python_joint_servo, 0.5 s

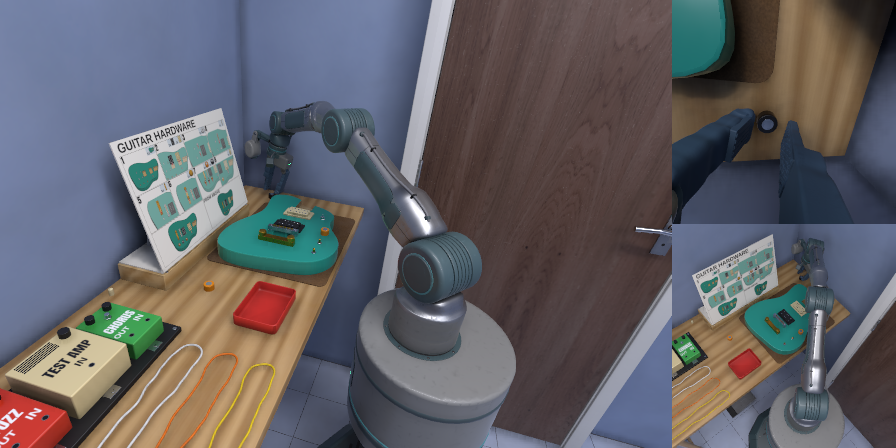R joints 38 58 49 8 62 54, 671 -456 38, 23 -2 -97, 97 -8 23, 33. Torso joints 99. Base. Camera 58 655 575, 26 -84 -47, -94 -34 9
arm.servo_j([0.658, 1.010, 0.857, 0.144, 1.081, 0.941])
arm.gripper.move(0.033)
torso.move(0.099)
base.move(0.000, 0.000, 0.000)

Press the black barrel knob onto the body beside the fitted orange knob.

arm.servo_j([0.655, 1.034, 0.880, 0.138, 1.032, 0.943])
